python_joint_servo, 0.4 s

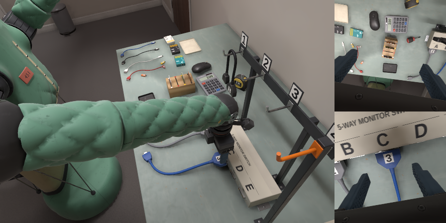R joints -52 135 29 95 116 -58 24, 813 -445 97, 0 0 -100, 8 -100 0, 74. L joints 121 16 -105 66 119 -97 48, 898 8 472, 0 0 -100, 0 -100 0, 110. Torso joints 553. Camera 652 -833 775, 2 67 -74, 98 -17 -12
right.servo_j([-0.907, 2.349, 0.501, 1.657, 2.032, -1.021, 0.413])
right.gripper.move(0.074)
left.servo_j([2.115, 0.276, -1.832, 1.150, 2.079, -1.691, 0.838])
left.gripper.move(0.110)
torso.move(0.553)

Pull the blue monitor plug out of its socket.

right.servo_j([-0.917, 2.354, 0.505, 1.649, 2.034, -1.017, 0.411])
right.gripper.move(0.071)
